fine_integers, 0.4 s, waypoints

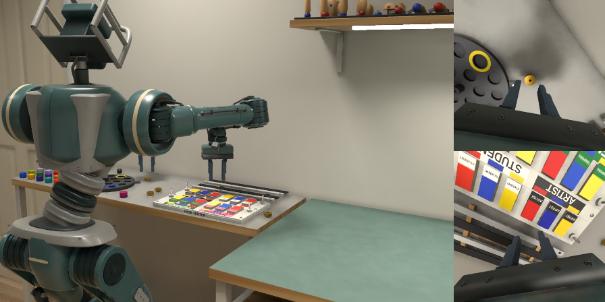R 506 -198 74, 0 0 -100, -54 84 0, 35. L 593 157 53, 0 0 -100, 41 -91 0, 35. Base. Camera -1063 -906 514, 90 38 -19, 39 -92 1
50650,-19848,7441,-8813,30142,63,3504,59306,15696,5307,-30694,-6630,33,3508,0,0,0

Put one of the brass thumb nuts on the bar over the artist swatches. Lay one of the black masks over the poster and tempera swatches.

55768,-18767,7463,-18018,25682,47,3503,59288,15689,5349,-30701,-6630,34,3508,-5,-11,-2
